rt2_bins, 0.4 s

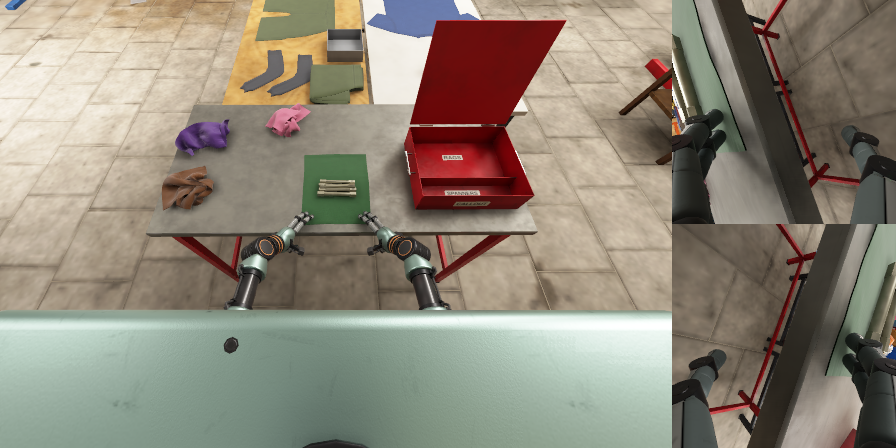R 494 -124 824, 60 38 -70, 59 38 71, 122, tips 0 -69 145, 12 70 147, -12 70 147. L 494 124 825, 60 -39 -70, -59 38 -71, 121, tips 0 69 145, 12 -69 146, -12 -69 146. Base. Head 0 63. Camera 115 0 1638, 45 0 -89, 0 -100 0

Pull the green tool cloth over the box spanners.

0 120 128 129 128 128 128 42 128 128 128 128 128 128 128 127 128 120 128 127 128 128 128 41 128 128 128 128 129 129 128 128 128 128 128 128 128 128
